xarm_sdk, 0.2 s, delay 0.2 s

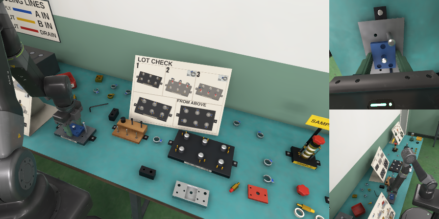R 394 126 31, 0 0 -100, 100 1 0, 52. Base. Camera -40 -415 716, 70 23 -68, 36 -93 5
arm.set_servo_cartesian([393.9, 126.1, 30.7, 179.9, 0.1, 90.5])
arm.set_gripper_position(402)
base.move(0.0, 0.0, 0.0)

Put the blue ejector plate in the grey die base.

arm.set_servo_cartesian([393.6, 125.9, 31.2, 180.0, 0.2, 90.5])
arm.set_gripper_position(525)
base.move(0.1, 0.3, 0.0)
